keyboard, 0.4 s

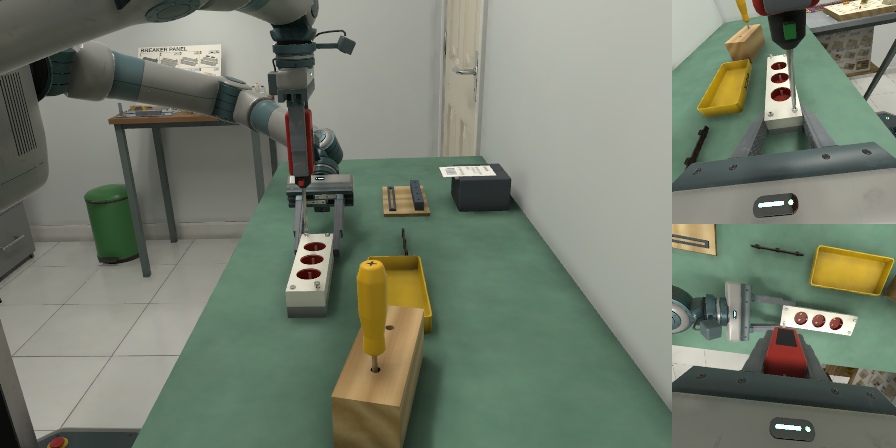R -69 262 935, 0 100 0, -5 0 -100, 42. L -52 417 923, -5 49 -87, -100 0 6, 58. Base. Camera 443, -2 37 93, 100 4 0

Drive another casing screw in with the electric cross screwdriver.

R> a1 f10 x10 L> x11
